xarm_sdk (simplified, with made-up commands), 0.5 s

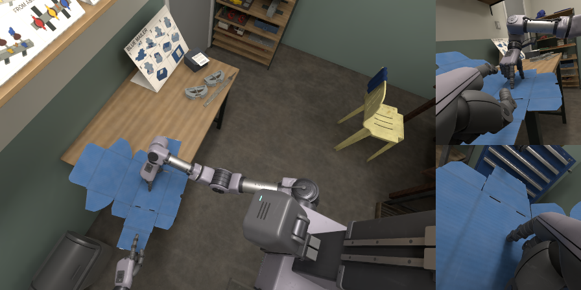R 657 -65 833, 0 1 -100, 4 100 1, 72, tips 15 -12 123, 26 105 124, 5 44 74, -11 40 66, -27 38 60. L 508 243 875, -11 -61 -79, -62 66 -42, 0, tips 33 -78 96, 30 -143 97, 5 -40 64, -11 -38 58, -27 -36 55. Base. Camera 334 120 1940, 10 -42 -90, -89 -44 10
right.set_servo_cartesian([657.3, -65.4, 833.0, 179.5, 0.0, 177.9])
right.set_gripper_position(638)
right.move_thumb(15.4, -12.4, 123.0)
right.move_index(25.9, 105.4, 124.4)
right.move_middle(5.0, 43.9, 74.0)
right.move_ring(-11.3, 40.0, 66.1)
right.move_little(-27.0, 37.5, 59.6)
left.set_servo_cartesian([508.2, 243.0, 875.3, -151.8, -26.5, -150.1])
left.set_gripper_position(0)
left.move_thumb(33.1, -78.1, 95.8)
left.move_index(30.3, -143.0, 96.8)
left.move_middle(5.0, -40.4, 63.7)
left.move_ring(-11.3, -37.8, 58.4)
left.move_little(-26.8, -35.9, 54.9)
base.move(0.0, 0.0, 0.0)

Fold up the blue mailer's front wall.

right.set_servo_cartesian([655.4, -65.0, 826.1, 178.9, -0.2, 178.1])
right.set_gripper_position(616)
right.move_thumb(13.7, -10.0, 123.8)
right.move_index(25.7, 106.4, 124.2)
right.move_middle(5.0, 44.1, 73.5)
right.move_ring(-11.5, 40.1, 65.7)
right.move_little(-27.3, 37.6, 58.9)
left.set_servo_cartesian([465.4, 241.8, 859.5, -149.4, -47.6, -155.6])
left.move_thumb(33.1, -78.2, 95.8)
left.move_index(29.9, -143.9, 96.0)
left.move_middle(5.0, -40.0, 64.0)
left.move_ring(-11.1, -38.0, 58.4)
left.move_little(-26.5, -36.0, 54.8)
base.move(-0.1, 0.0, 0.0)
